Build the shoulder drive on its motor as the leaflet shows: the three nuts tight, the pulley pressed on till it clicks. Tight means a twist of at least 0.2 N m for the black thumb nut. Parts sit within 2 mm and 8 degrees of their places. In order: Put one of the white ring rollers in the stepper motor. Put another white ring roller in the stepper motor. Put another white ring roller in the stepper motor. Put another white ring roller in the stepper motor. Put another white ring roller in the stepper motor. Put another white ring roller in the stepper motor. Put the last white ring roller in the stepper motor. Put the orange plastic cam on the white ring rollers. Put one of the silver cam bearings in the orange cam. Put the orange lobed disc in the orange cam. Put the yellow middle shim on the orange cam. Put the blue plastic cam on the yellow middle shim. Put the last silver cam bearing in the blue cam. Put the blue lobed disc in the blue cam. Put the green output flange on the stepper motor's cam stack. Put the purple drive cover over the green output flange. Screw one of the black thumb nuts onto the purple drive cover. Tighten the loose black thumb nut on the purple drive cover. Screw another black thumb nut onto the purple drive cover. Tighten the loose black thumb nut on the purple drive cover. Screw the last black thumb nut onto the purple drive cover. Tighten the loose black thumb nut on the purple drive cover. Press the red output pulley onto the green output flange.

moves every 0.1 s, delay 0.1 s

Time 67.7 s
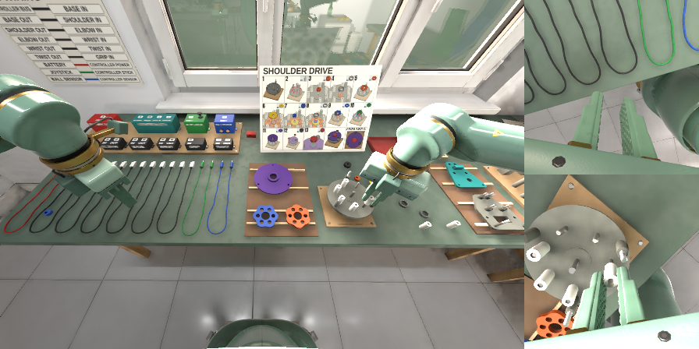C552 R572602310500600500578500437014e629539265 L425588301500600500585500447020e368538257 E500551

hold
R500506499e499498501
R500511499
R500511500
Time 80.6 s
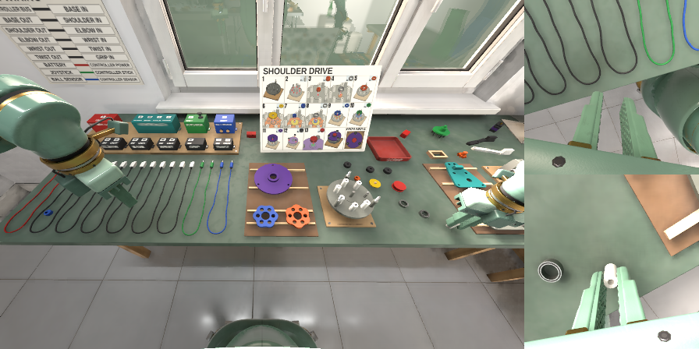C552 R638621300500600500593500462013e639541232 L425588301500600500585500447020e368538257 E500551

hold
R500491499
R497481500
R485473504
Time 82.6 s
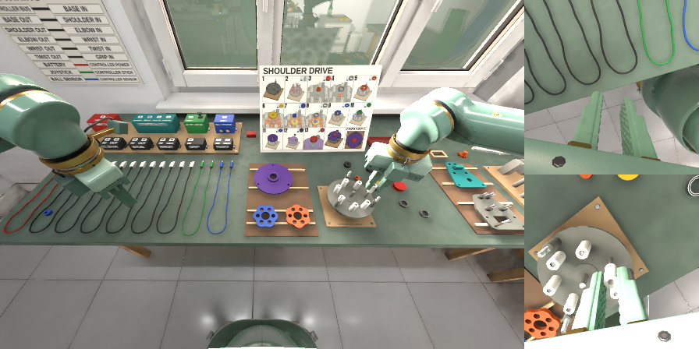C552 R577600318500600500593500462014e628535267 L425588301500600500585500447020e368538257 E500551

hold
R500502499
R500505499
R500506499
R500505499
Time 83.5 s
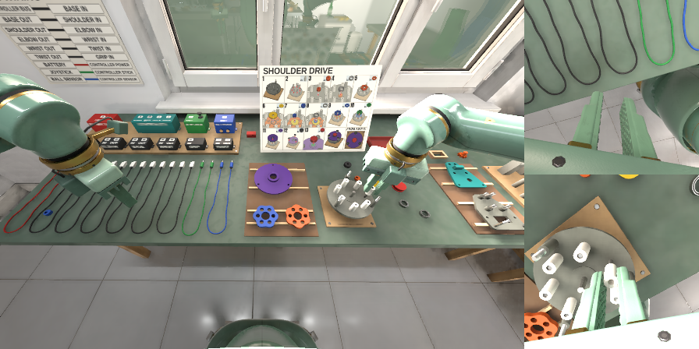C552 R577603318500600500593500462014e628536268 L425588301500600500585500447020e368538257 E500551

R500511499
R500512500
R500508500
R500505499
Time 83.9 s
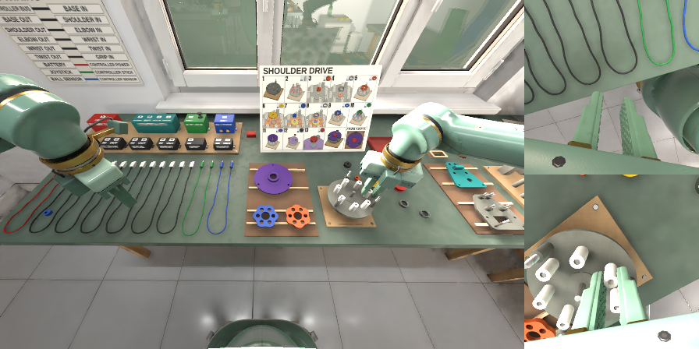C552 R577607318500600500593500462014e627538268 L425588301500600500585500447020e368538257 E500551

R501502499500500500514
R500500499500500500507
R500500500
hold
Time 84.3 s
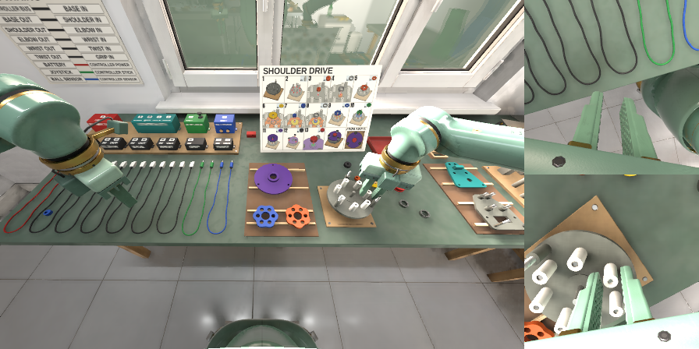C552 R577608318500600500593500462021e627539268 L425588301500600500585500447020e368538257 E500551

hold
hold
R500492499
R500485501500499500500
R503479508500497500500
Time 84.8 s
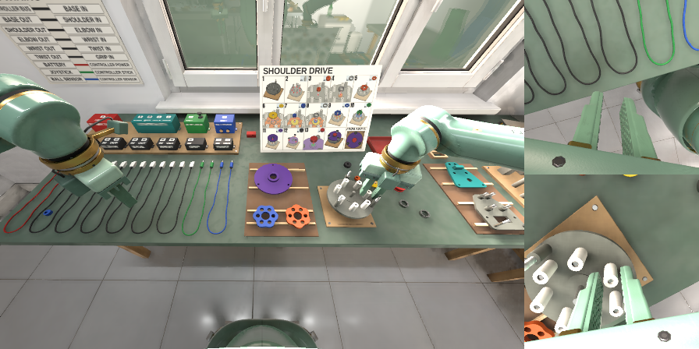C552 R577606318500600500593500462021e627538268 L425588301500600500585500447020e368537257 E500551

R506478517500495500510
R510495528500492500500e491493513
R513514537500490500500
R514522540500490500500
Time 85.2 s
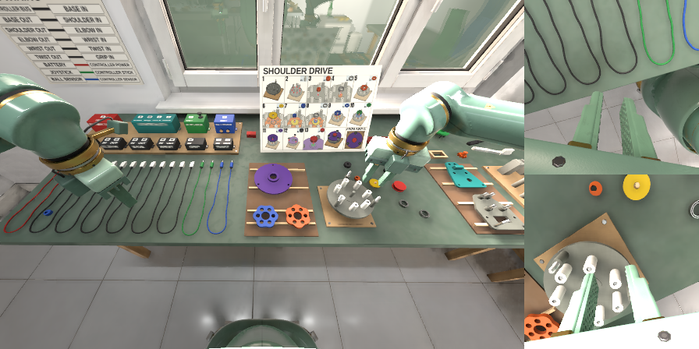C552 R580601327500600500596500472031e624535273 L425588301500600500585500447020e368538257 E500551

R513523537500490500500
R510523527501493500500
R506523517501496500500
R503518508501497500500
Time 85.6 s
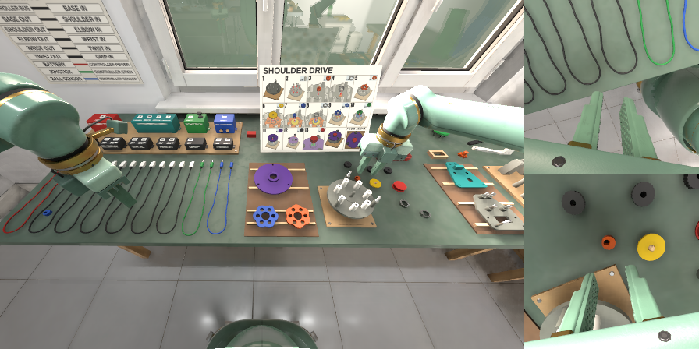C552 R585611341500600499599500484031e618540280 L425588301500600500585500447020e368537257 E500551

R501511503
R500505500
hold
hold
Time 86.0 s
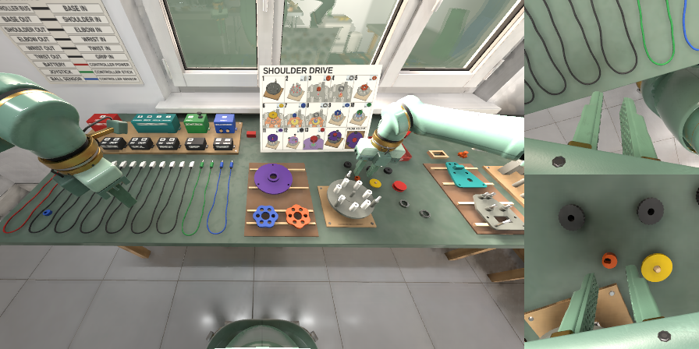C552 R586616343500600500599500486031e617541281 L425588301500600500585500447020e368537257 E500551

hold
R500504500500498500500
R500509501500496500500
R500514501500495500500
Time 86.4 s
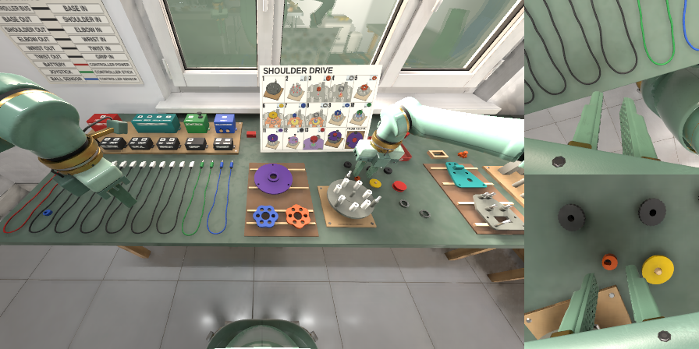C552 R586617343500600500599500488031e617542281 L425588301500600500585500447020e368537257 E500551

R500516501500495500500
R500511500500496500500
R500505500
R500503500
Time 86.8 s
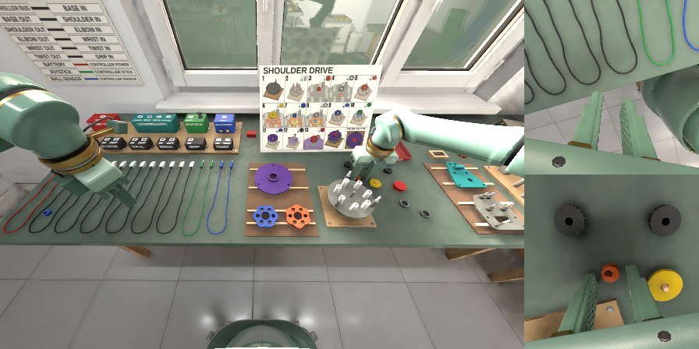C552 R586623344500600499600500494031e615545282 L425588301500600500585500447020e368537257 E500551

hold
R500501500
R500500499501500500483
hold
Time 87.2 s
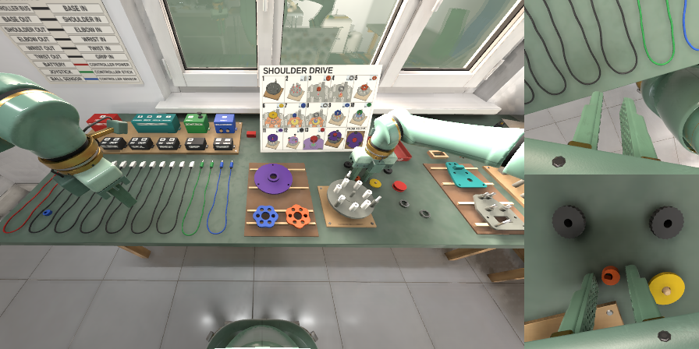C552 R586624344500600500600500494017e616545282 L425588301500600500585500447020e368537257 E500551

hold
hold
R500500500500500500496
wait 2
R500493499
R500484499
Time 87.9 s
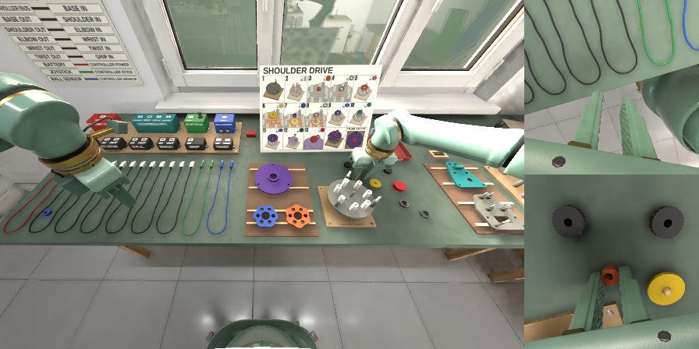C552 R586624344500600500600500494017e616545282 L425588301500600500585500447020e368537257 E500551

R500471500
R500461499
R495460492499497500500
R490466485499492500500
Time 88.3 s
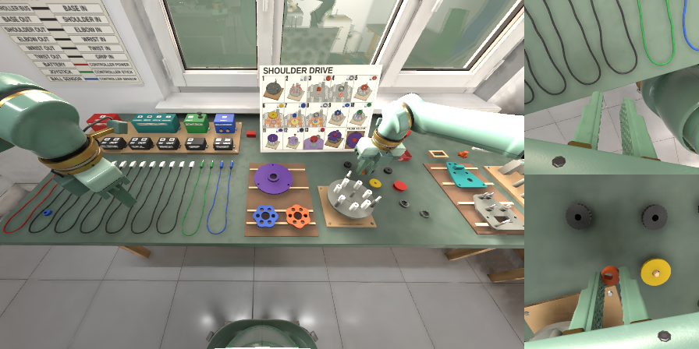C552 R585610343500600501600500495017e618537280 L425588301500600500585500447020e368537257 E500551

R483479474499486500500
R476490464499482500500
R474495461499480500500
R474496462499480501500
